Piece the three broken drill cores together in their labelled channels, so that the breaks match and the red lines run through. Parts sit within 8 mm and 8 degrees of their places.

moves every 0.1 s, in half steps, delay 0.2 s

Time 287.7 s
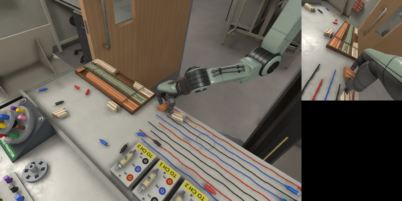C546 R523654392500600500444500583018t519530648i520582650m508552589r487549580e620602409

R500488500t501514497i501487496m500499496r500500496
R499474501500498500500t501516496i502485496
R492460506500490500500t501517496i502484496m500500496r500500496
R482454511500480500500m500500496r500500497
R477462514500472500500t502516496m500500496r500500497
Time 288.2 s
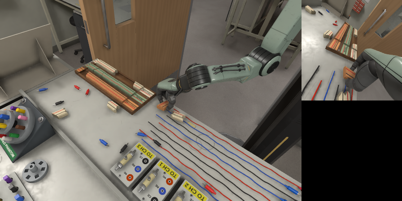C546 R523650392500600500442500582016t519531648i520580650m508552586r487549576e620602409

R477476514500470500500m500500496r500501497
R477486514500470500500
R475490512500472500500m500500496r500501497
R483496509499480501500
R490498505500488503500m500501497r500501497
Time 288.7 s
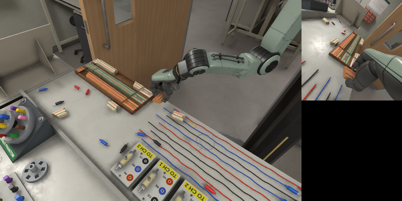C546 R517643396501600500423501564016t520531648i520580650m508552580r487550571e621602411

hold
R499498501
hold
Rm500501499r500501499
hold
B505500500
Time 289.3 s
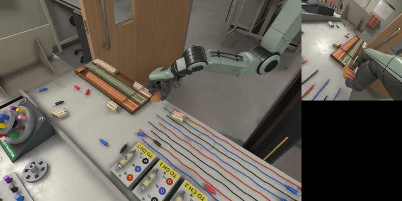C546 R514642397500600500418500557016t520531648i520580650m508553576r487551568e621602412

B515500500
B525500500
B535500500
B543500500
R497502503499500499500 B549500500
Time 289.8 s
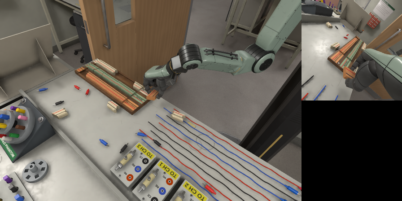C546 R508642400499600500418499557017t520531648i520580650m508554575r487552567e616602415

B554500500
B557500500
B558500500
B557500500
B555500499
